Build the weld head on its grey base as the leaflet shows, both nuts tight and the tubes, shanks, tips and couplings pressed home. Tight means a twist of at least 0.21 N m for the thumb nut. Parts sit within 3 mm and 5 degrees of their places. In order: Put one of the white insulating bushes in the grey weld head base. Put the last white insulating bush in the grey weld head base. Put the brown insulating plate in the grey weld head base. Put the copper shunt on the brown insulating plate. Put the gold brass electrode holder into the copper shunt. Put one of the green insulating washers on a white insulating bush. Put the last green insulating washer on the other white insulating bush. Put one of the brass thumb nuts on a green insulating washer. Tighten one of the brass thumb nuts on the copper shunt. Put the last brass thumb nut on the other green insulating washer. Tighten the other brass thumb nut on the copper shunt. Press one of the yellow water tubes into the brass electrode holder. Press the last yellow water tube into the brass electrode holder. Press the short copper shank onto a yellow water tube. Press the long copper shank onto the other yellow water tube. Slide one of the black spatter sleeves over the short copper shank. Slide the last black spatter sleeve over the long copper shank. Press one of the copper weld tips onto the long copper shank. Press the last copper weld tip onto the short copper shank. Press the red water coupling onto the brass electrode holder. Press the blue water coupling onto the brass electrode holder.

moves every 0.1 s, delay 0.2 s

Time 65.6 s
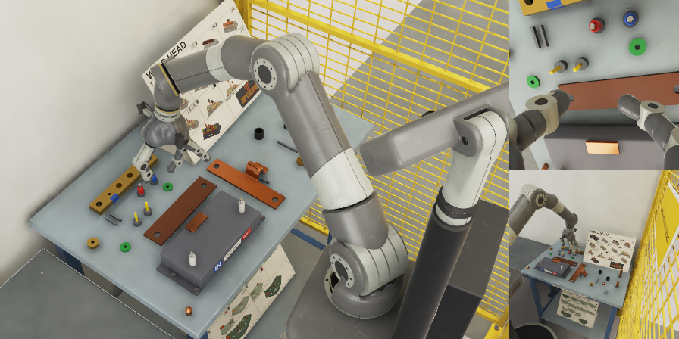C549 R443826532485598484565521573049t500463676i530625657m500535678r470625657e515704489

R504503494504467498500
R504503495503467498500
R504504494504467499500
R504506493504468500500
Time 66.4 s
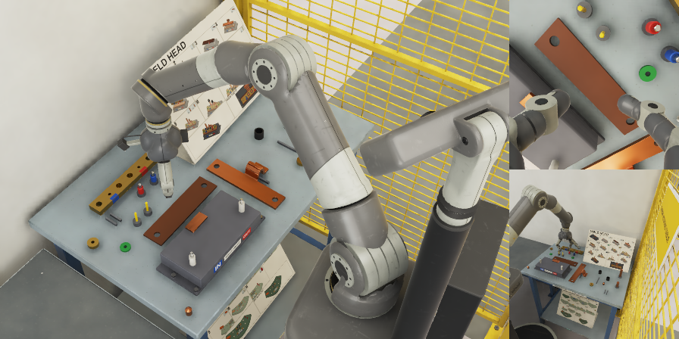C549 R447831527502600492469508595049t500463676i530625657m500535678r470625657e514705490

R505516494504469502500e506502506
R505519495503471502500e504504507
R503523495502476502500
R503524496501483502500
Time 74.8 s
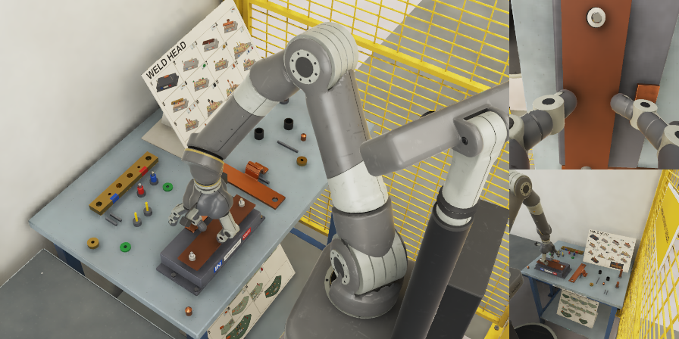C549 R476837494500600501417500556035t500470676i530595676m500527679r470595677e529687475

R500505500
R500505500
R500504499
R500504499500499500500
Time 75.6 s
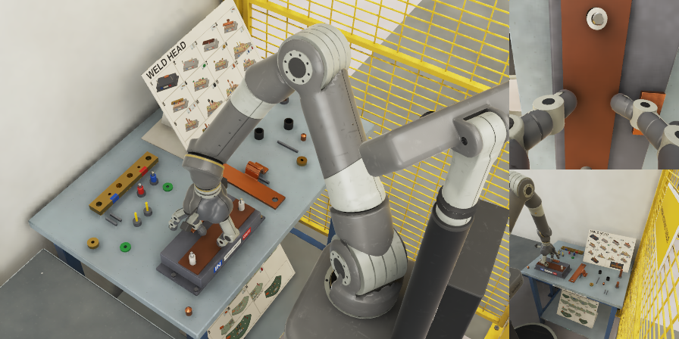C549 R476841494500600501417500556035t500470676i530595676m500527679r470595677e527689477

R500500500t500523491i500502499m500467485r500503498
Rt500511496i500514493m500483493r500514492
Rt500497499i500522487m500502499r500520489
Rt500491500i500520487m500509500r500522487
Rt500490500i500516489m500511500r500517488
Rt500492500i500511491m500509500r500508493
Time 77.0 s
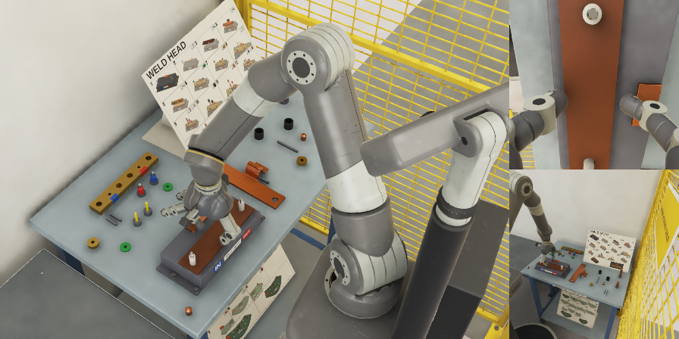C549 R476837495500600501423499563053t500461676i530624658m500537678r470624657e530687475

R509494522500532501500
R509495523501532500500
R509497523501531500500
R509498522500531500500
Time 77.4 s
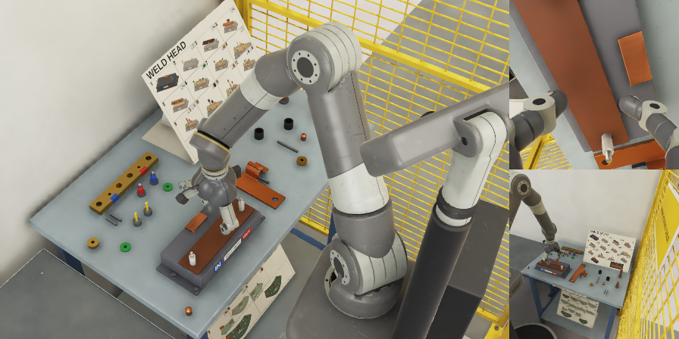C549 R480834505500600501458499591053t500461676i530625657m500537678r470624657e531686473

R509498523501532500500e500502504
R509498523501532500500
R509498523501532500500
R509499522501531500500
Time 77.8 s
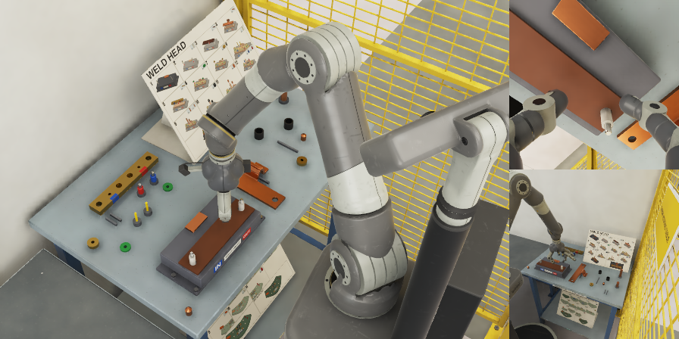C549 R485833515501600502507498600053t500461676i530625657m500537678r470624657e531687475

R509500523501531500500
R509500523501532499500
R509500523501532499500
R509501522501531500500
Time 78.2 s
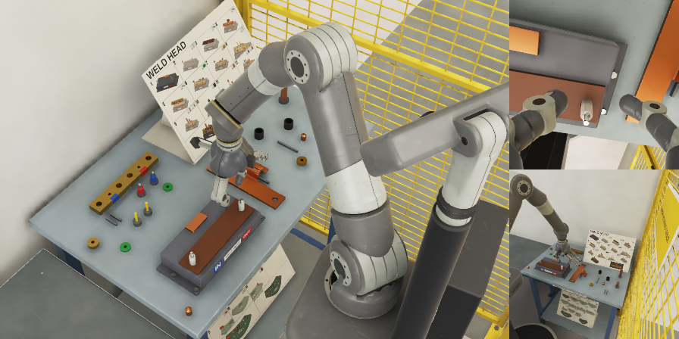C549 R489833525502600502555497584053t500461676i530625657m500537678r470624657e528688476

R509501523501531500500
R509501523500532499500
R509502523500531499500e495508510
R509503523501531500500
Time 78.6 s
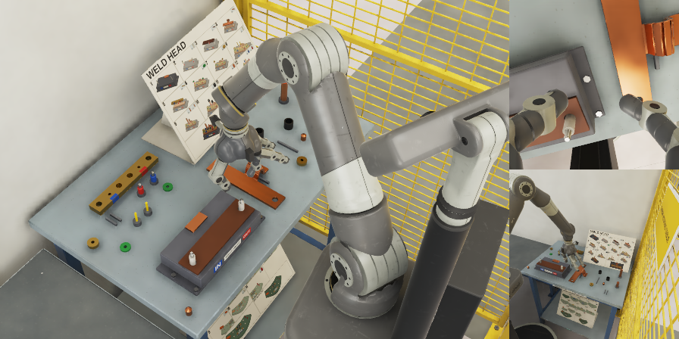C549 R493833536503600501588497547053t500461676i530625657m500537678r470624657e525691479

R510504523501532500500
R509504523500532499500
R509505523500531499500
R509506523501531499500
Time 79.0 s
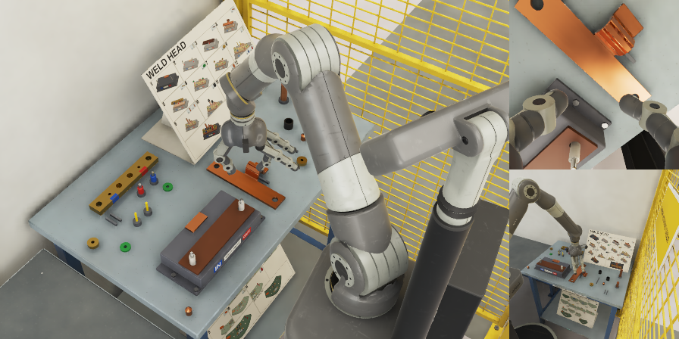C549 R497835546504600499600496498053t500461676i530625657m500537678r470624657e522696484

R509507521501529499500
R507509518500524500500e496512512
R505510513500517500500e499511511
R504511507501510500500
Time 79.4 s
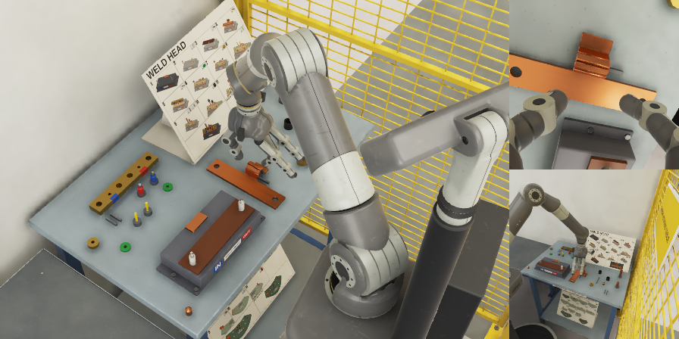C549 R501838556505600497588494453053t500461676i530625657m500537678r470624657e519702490

R501509502501504500500
hold
R500500501500500500500
hold
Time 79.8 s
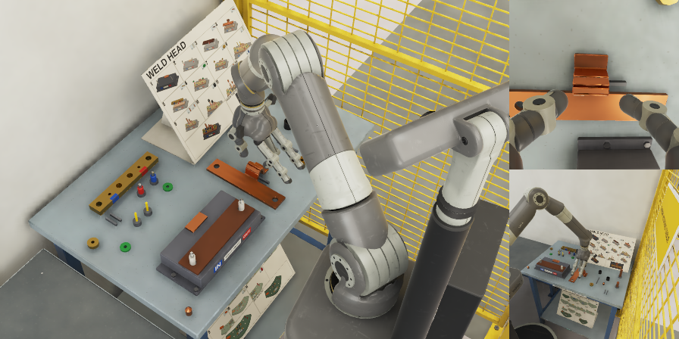C549 R502842558504600497581495441053t500461676i530625657m500537678r470624657e518705492

hold
R500504500t500499500m500502500
R500509501
R500513501
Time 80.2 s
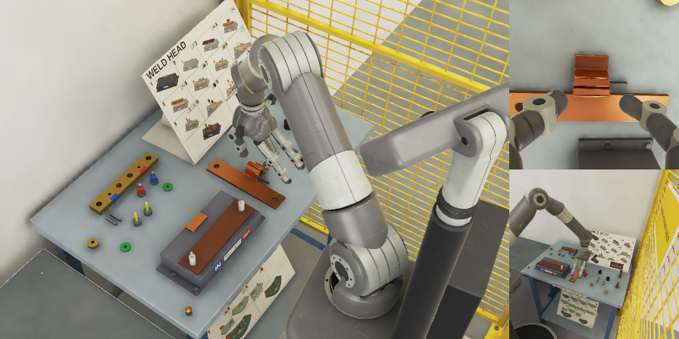C549 R502842559504600497581495441053t500461676i530625657m500537678r470624657e518705492

R500516500
R500518499
R500517500
R500513500
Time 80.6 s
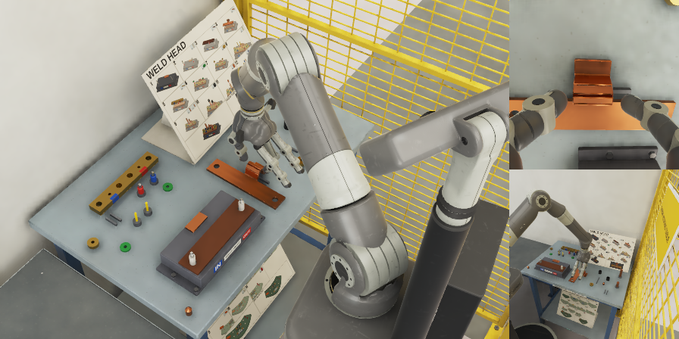C549 R502849559504600496581494441055t500460676i530625657m500538678r470624657e516709495

R500507500
hold
hold
hold
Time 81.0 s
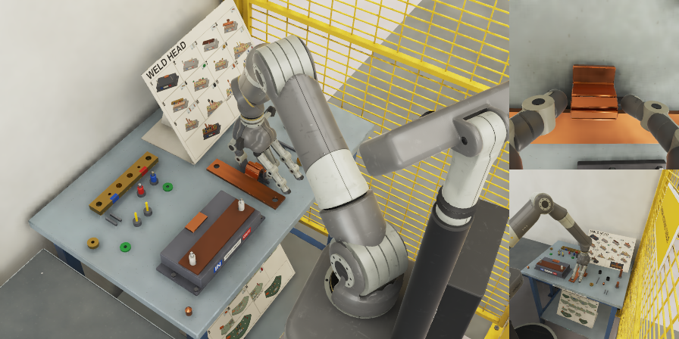C549 R502853559504600497581494441055t500460676i530625657m500538678r470624657e516711497

Rt500504500m500496500
Rt500505500m500495500
Rt500505500
Rt500505500m500495500
Rt500505500m500495500
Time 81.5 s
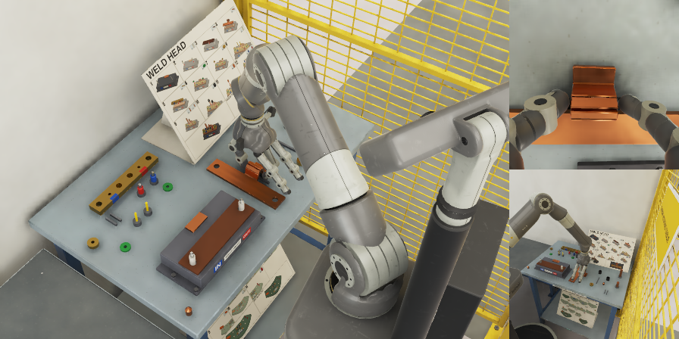C549 R502853559504600497581495441048t500464676i530625657m500534678r470624657e516711497

Rt500505500m500495500
Rt500505500m500495500
Rt500500499m500495500
Rt500499500m500495500
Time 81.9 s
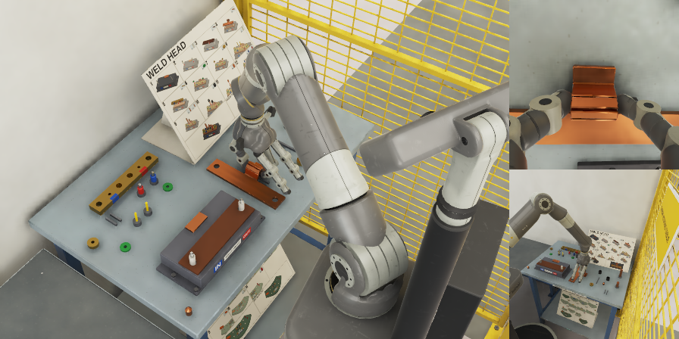C549 R502853559504600497581495441038t500468676i530625657m500529678r470624657e516711497

Rt500510497i500497503m500486496r500497502
R500501500t500522493i500493506m500472489r500494505
Rt500530488m500461481r500492506
Rt500528489i500492506m500463482r500492506
Rt500527489i500492506m500462482r500492506
Rt500526490i500492506r500492505
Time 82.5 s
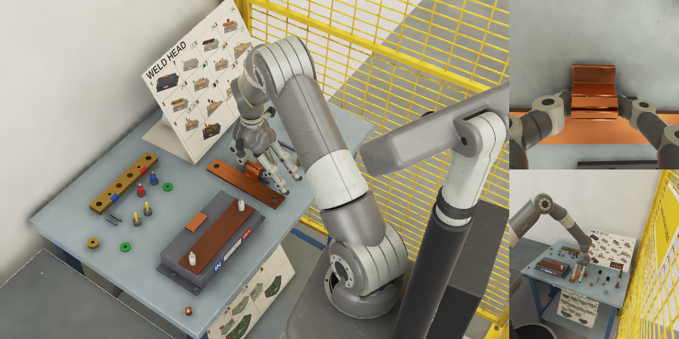C549 R502854559504600496581494441030t500472675i530619662m500524677r470618662e515711497

Ri500492505m500463483r500492505
R500499500i500492505r500492505
Ri500492505r500493504
Ri500492505r500494504
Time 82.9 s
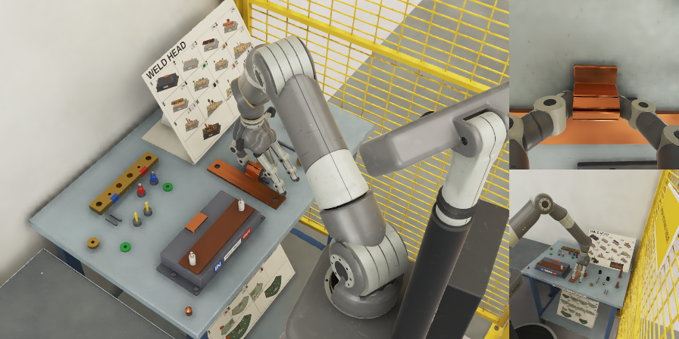C549 R502854559504600497581495441028t500473675i530609669m500524676r470609668e515711497

Ri500492505r500494504
Ri500494503r500494503
Rr500493504
R500498500
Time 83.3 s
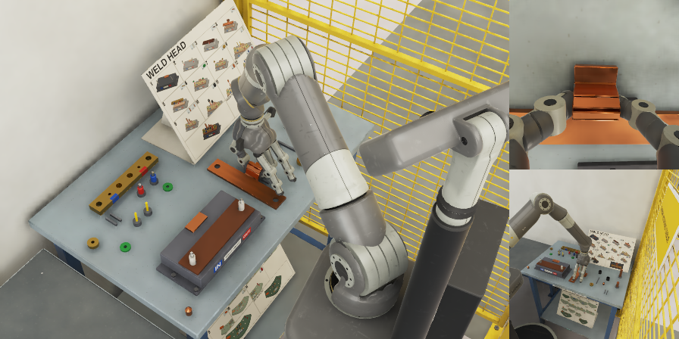C549 R502854559504600497581495441028t500473675i530600674m500524676r470602673e515711497

Ri500498500r500496502
hold
Ri500497501
hold
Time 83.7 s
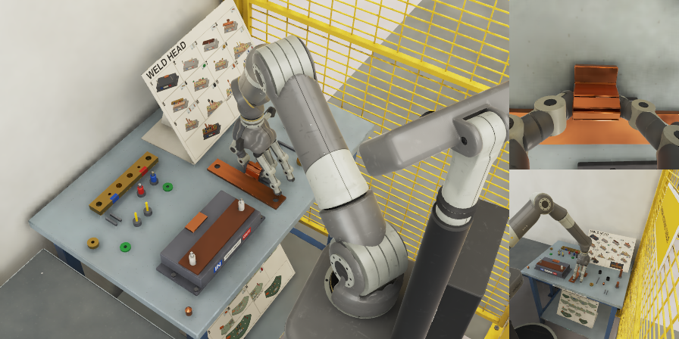C549 R502854559504600497581495441028t500473675i530596676m500524676r470594676e515711497

R501496500
R501491500
R501484500
R500476500
R498470497500498500500
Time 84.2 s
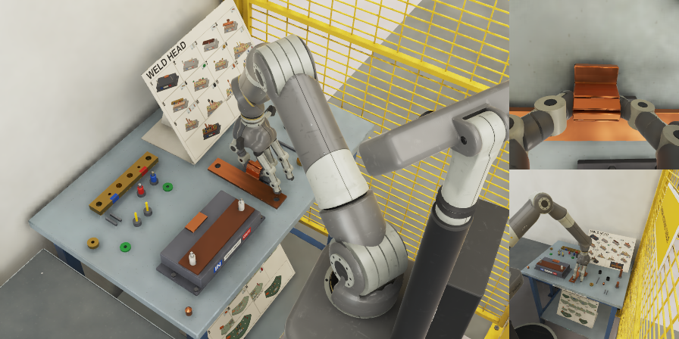C549 R502851559504600497581495441026t500474674i530594676m500523676r470594676e516709495

R496462494499495501500
R494461489498491501500e512479485
R491464483497486502500e513479485
R488469478496483502500e512481484
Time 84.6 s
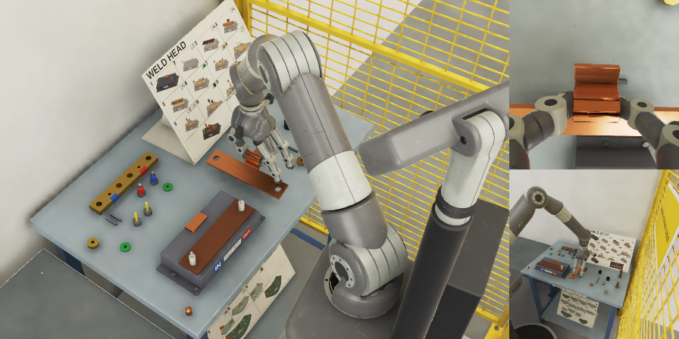C549 R501837556504600497585495448026t500474674i530594676m500523676r470594676e519701488

R485473475496481502500
R485478474496479502500
R485482474496479502500
R485485474495479502500
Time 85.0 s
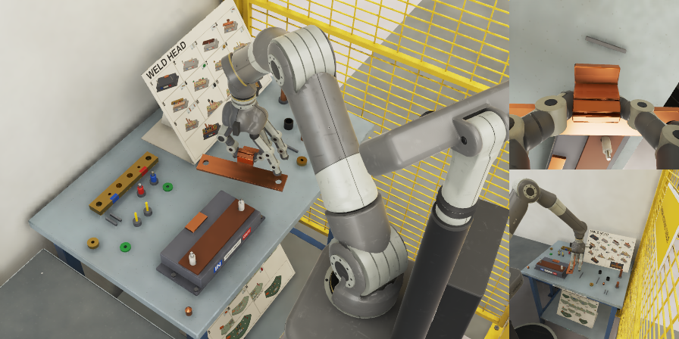C549 R495826546503600494597496475026t500474674i530594676m500523676r470594676e523693480

R485487473495478501500
R485488473495478501500
R484490473495479501500
R484493473495479500500
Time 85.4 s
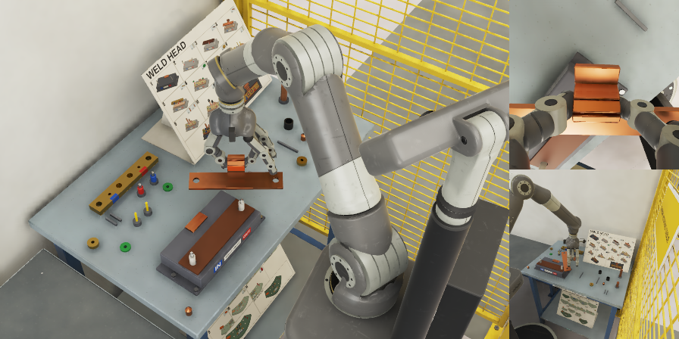C549 R488821534503599490600498510026t500474674i530594676m500523676r470594676e524689475

R483494473495478499500
R484496473495478499500
R484497473495478499500e496501500
R484499472495478499500
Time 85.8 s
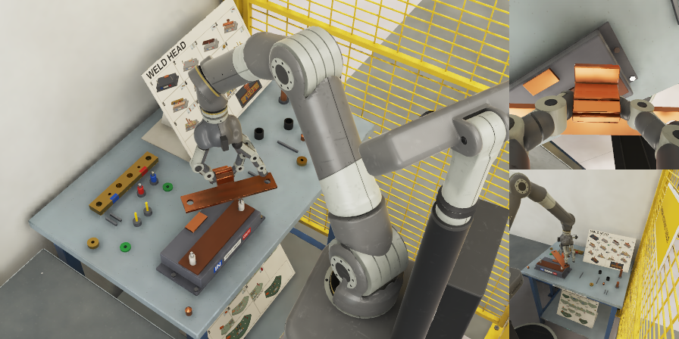C549 R480820522508599486590498543026t500474674i530594676m500523676r470594676e523688472

R484501473496478498500
R485503474495480498500
R486504476495482498500
R490506482497486498500
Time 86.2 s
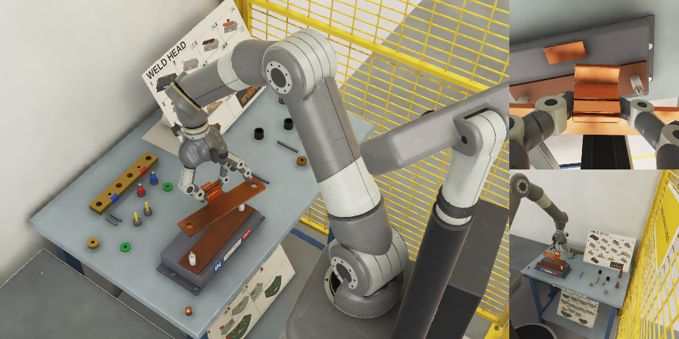C549 R473821510515598484571500571026t500474674i530594676m500523676r470594676e519689472

R492509486498490498500
R495510491498493498500
R498508497
R500505500
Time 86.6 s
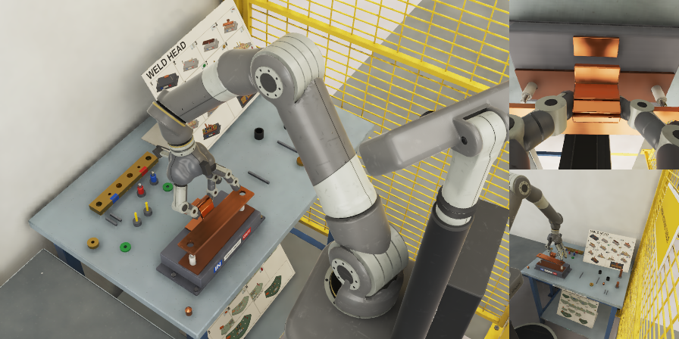C549 R470826503520597485557501582026t500474674i530594676m500523676r470594676e515692472

hold
hold
hold
Ri500513493r500513493
Ri500516491r500516491
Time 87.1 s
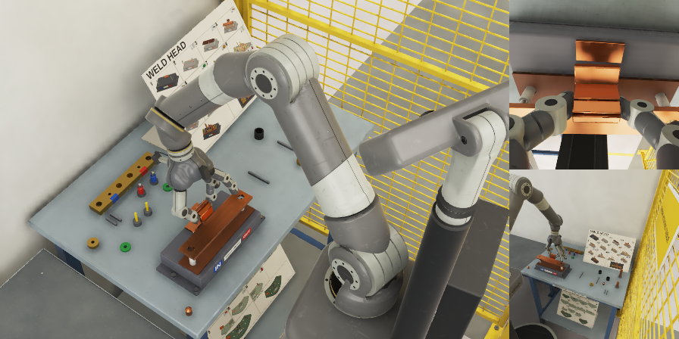C549 R470828503520597485557501582026t500474674i530594676m500523676r470594676e514693473

Ri500516491r500516491
Ri500515490r500515490
Ri500514490r500513490
Ri500512491r500511491
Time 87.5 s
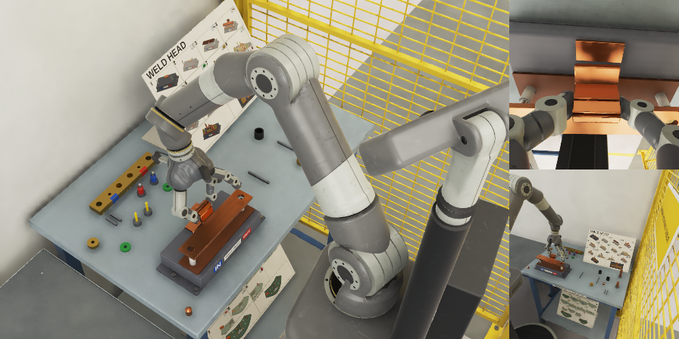C549 R470828503520597485557501582026t500474674i530611667m500523676r470612667e514693473

Ri500508493r500508494
Ri500506495r500503498
hold
hold
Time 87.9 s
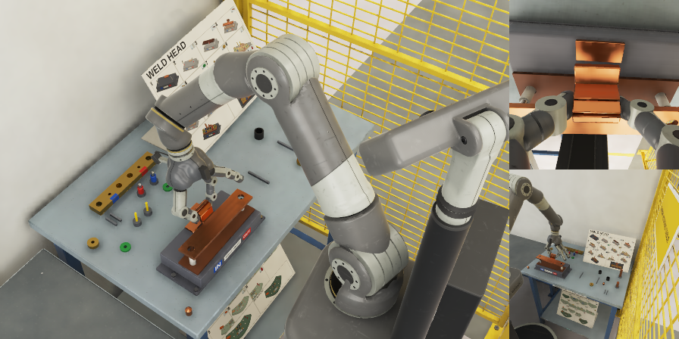C549 R470828503520597485557501582026t500474674i530623657m500523676r470624658e514693473

R501497500502500499500
R501496500505500499500
R500496500
R500497500
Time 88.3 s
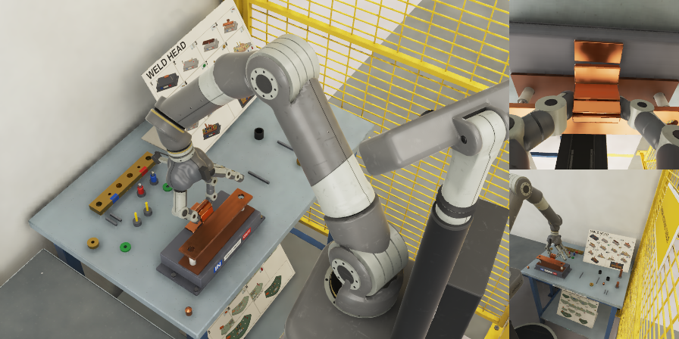C549 R470828503520597488557498582026t500474674i530626655m500523676r470623658e514692471

R500501501
R500503500
R500504499
R500503499
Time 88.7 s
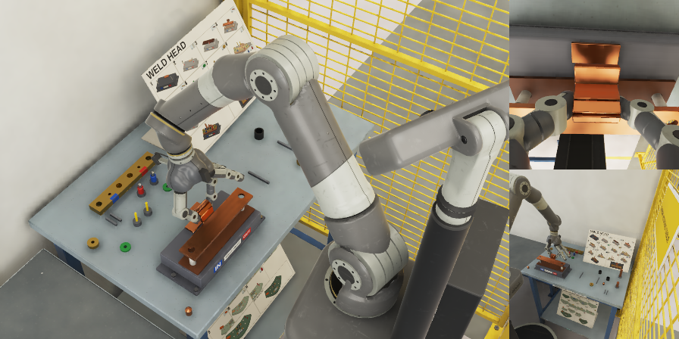C549 R470830504520597489557497582026t500474674i530626655m500523676r470623658e513692471

R501503500500501499500
R501503500
R500502500
R500501500
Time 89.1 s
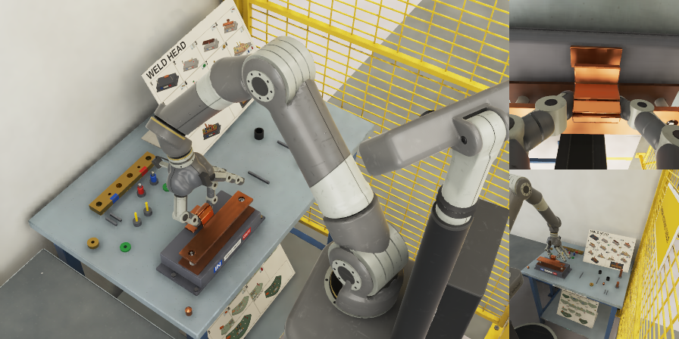C549 R470833503520597489558497581026t500474674i530626655m500523676r470623658e512693472

R500500500500499499500
R500499499500498499500
R500498500499500499500
R501497500499502499500
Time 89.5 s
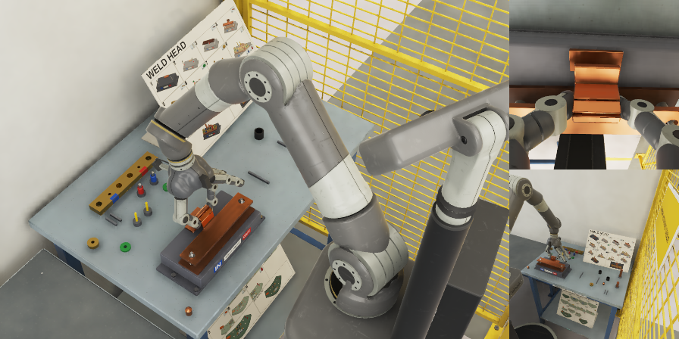C549 R470834503520597490557496582026t500474674i530626655m500523676r470623658e511694473

R501497501
R500497500
R499497499500499499500
hold
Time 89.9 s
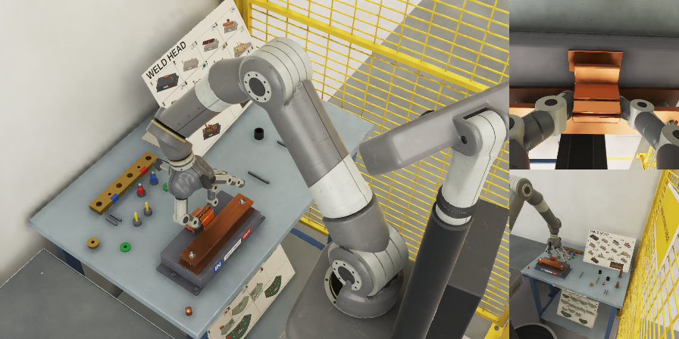C549 R470835504520597489558497581026t500474674i530626655m500523676r470623658e511694473

hold
hold
R501498500
R500500500499500500500
R500502500
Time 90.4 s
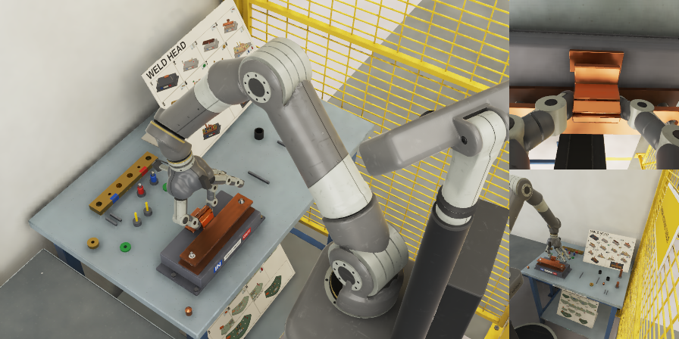C549 R470835503521597490557496582026t500474674i530626655m500523676r470623658e511694473

R500502500
R501502499
R500502499
R500503500
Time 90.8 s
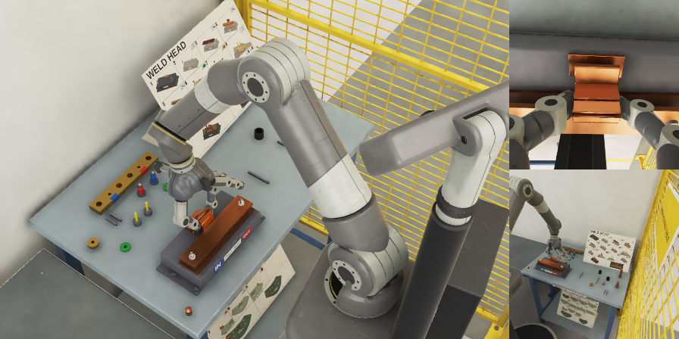C549 R470837503520597490557497582026t500474674i530626655m500523676r470623658e510695474

R500503500
R501501500
R501500500
R500499500
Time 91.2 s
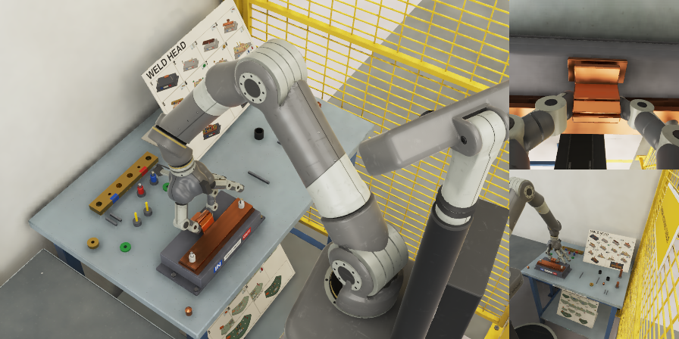C549 R470840503520597489557497582026t500474674i530626655m500523676r470623658e509697475

hold
hold
hold
R501501499500500500500t500513496m500481493r500502499
Rt500499500m500499500r500499500
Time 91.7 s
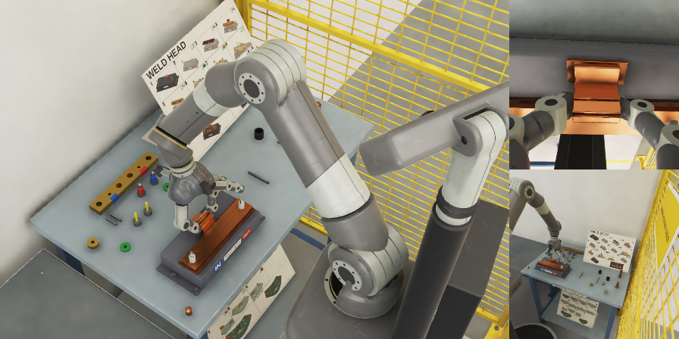C549 R470840504520597490557497582026t500474674i530626655m500523676r470623658e509697475

Rt500498500m500501500r500499500
Rt500497500m500502500
Rt500497500m500503500
Rt500492500m500510501r500501499
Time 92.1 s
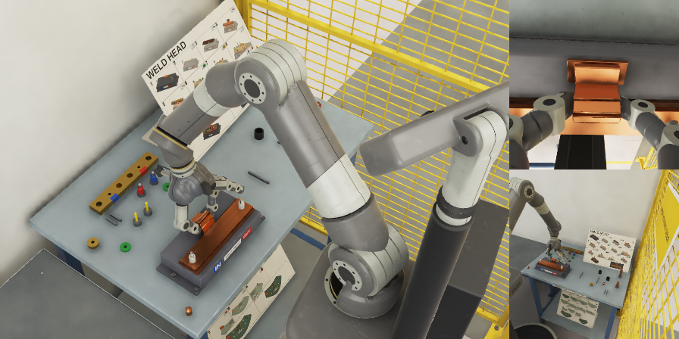C549 R470840503520598490557497582030t500471675i530626655m500524676r470622658e509697475

Rt500487501i500499501m500516502r500501500
Rt500491501m500518502r500502499
R501500501m500519502r500501500
Rm500518502r500501500
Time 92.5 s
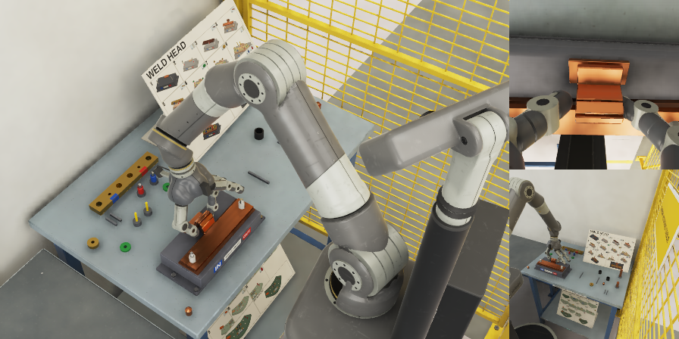C549 R469840503520597490557497582046t500462675i530626656m500530677r470624657e508697475

Rm500503500
Rm500495500
hold
Rm500495500
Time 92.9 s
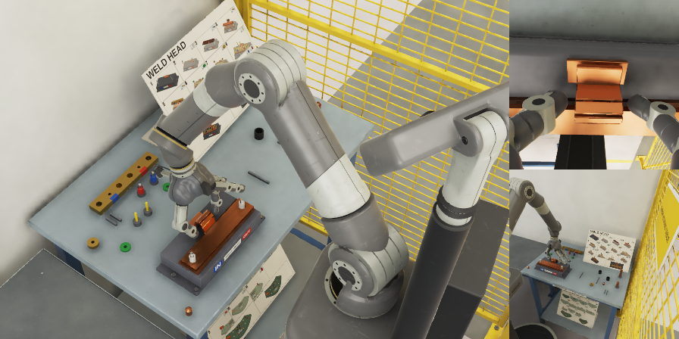C549 R470840503520597490557497582058t500461676i530625656m500542678r470625657e508697475

hold
hold
R500494500m500499500e505498501
R500484500
R501477500
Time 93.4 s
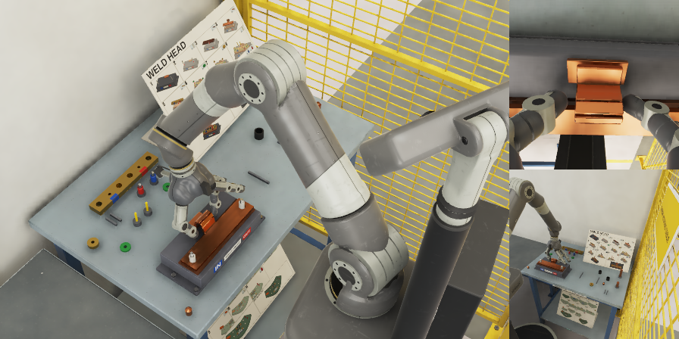C549 R470840503520597489557497582055t500460676i530625656m500539678r470625657e509697475

R500476499
R500482500
R500492500
hold
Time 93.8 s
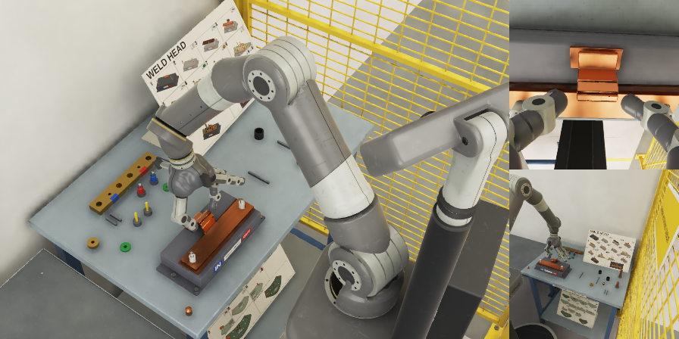C549 R470830503520598490557497582055t500460676i530625656m500538678r470625657e514692471

hold
hold
hold
hold
